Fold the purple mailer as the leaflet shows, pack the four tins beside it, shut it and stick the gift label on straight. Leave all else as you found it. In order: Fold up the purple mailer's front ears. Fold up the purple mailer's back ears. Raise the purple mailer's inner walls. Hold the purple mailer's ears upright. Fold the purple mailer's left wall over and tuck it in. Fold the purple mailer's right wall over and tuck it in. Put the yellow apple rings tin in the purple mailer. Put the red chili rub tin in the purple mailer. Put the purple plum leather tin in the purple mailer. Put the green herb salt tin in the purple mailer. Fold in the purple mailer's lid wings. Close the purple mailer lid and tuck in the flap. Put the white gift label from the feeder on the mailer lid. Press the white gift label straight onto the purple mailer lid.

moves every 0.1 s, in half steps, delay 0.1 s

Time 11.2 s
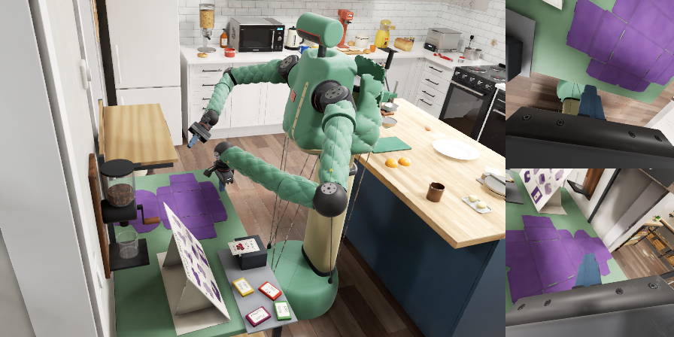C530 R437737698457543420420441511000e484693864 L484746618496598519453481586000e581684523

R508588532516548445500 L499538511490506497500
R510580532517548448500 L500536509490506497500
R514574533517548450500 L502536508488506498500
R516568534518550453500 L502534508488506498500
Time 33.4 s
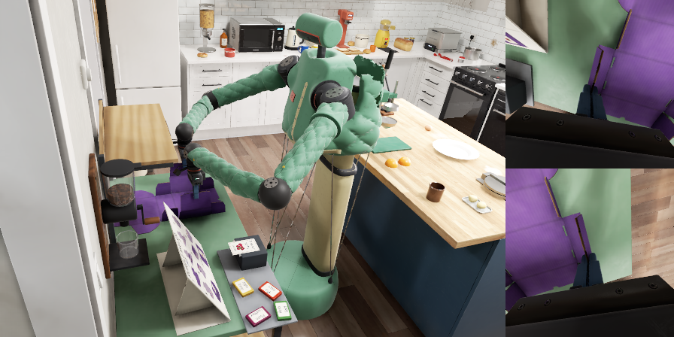C530 R431763696494598518468481593002e456713810 L454763627506598483468518593002e536694545

Re491492486 L500496509500500500500
R502502505492500498500 L505500496507502504500
R499504515485500494500 L508504484515502506500
R493510530475502491500 L513510471525500509500
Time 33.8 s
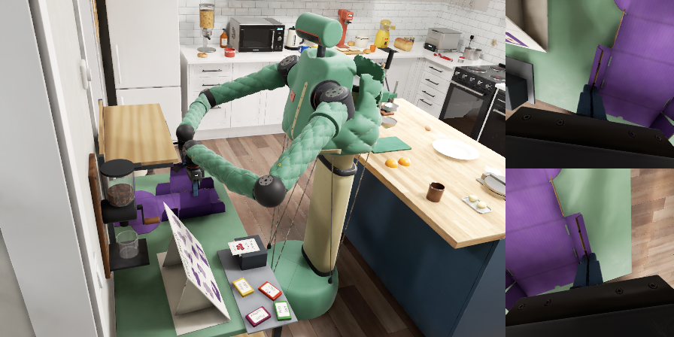C530 R431762694494598519468480593002e454710808 L453762629506598481468520593002e534693546

R490514540465502488500 L515514463533500511500
R488520544462500487500e552518586 L517520459538500513500
R490520540462500487511e554524576 L515522463538500513511
R489522537465502488500e551522566 L515524463536500513500
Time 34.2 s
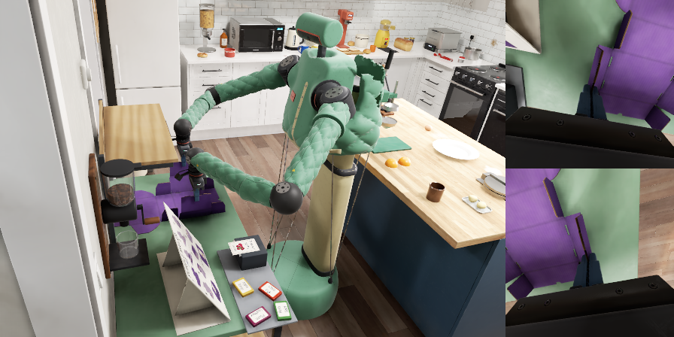C530 R429765701501600498468502595002e462711824 L455764622499600501468499595002e549695538

R489522537469502490537 L513524466533500511537
R487520536475500491500 L512520465525500509500e556502480
R489516533482500495516 L511514470517500507525
R494512524488500496500 L510510476512500504500
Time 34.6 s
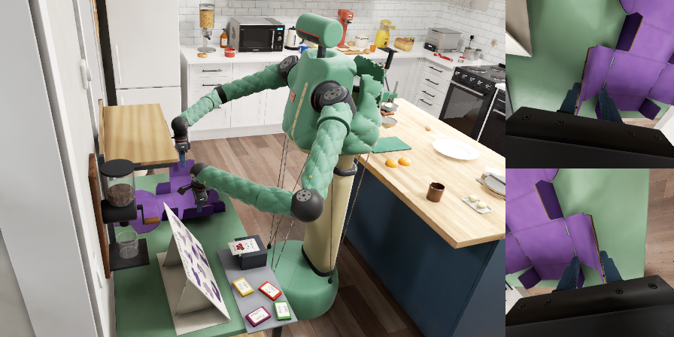C530 R426769708508597477469524592039e471713838 L458769615492597523469476592039e565696531

R498508517492500498500 L508508484508500502500
R500504509 L504504493505500503500
L504500497
hold
